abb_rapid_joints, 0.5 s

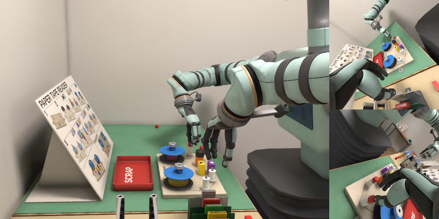R joints 39 76 -34 127 129 -81 -33, 344 -205 77, 1 -1 -100, -26 97 -1, 20, tips 13 23 104, 20 56 105, 6 56 105. L joints 95 96 -83 142 114 -46 5, 353 171 172, 0 0 -100, -35 94 0, 33, tips 13 -17 104, 18 -62 105, 3 -62 105. Torso joints 204. Base. Camera 530 802 438, -9 -97 -25, -100 8 3
T_ROB_R: MoveAbsJ [38.6,75.8,-34.4,126.8,129.3,-80.8,-32.7], vmax, fine, tool0;
T_ROB_R: g_MoveTo 20.4;
T_ROB_R: Set_thumb [13.2,23.1,104.3];
T_ROB_R: Set_index [19.6,55.8,105.5];
T_ROB_R: Set_middle [5.6,56.5,105.4];
T_ROB_L: MoveAbsJ [94.9,96.1,-83.4,142.0,113.9,-46.0,5.3], vmax, fine, tool0;
T_ROB_L: g_MoveTo 33.0;
T_ROB_L: Set_thumb [13.1,-16.7,104.3];
T_ROB_L: Set_index [18.0,-62.3,105.3];
T_ROB_L: Set_middle [3.2,-62.5,105.3];
Set_torso [204.1];
Set_base [0.0,0.0,0.0];

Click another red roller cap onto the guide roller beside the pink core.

T_ROB_R: MoveAbsJ [35.3,77.7,-32.6,125.0,131.4,-80.6,-37.7], vmax, fine, tool0;
T_ROB_R: g_MoveTo 20.7;
T_ROB_R: Set_thumb [12.8,22.8,104.2];
T_ROB_R: Set_index [20.1,56.5,105.5];
T_ROB_R: Set_middle [5.6,56.6,105.4];
T_ROB_L: MoveAbsJ [94.9,96.1,-83.4,142.1,113.9,-45.9,5.4], vmax, fine, tool0;
T_ROB_L: Set_thumb [13.2,-16.6,104.3];
T_ROB_L: Set_index [18.0,-62.4,105.2];
T_ROB_L: Set_middle [3.3,-62.6,105.3];
Set_base [0.0,-0.2,0.0];
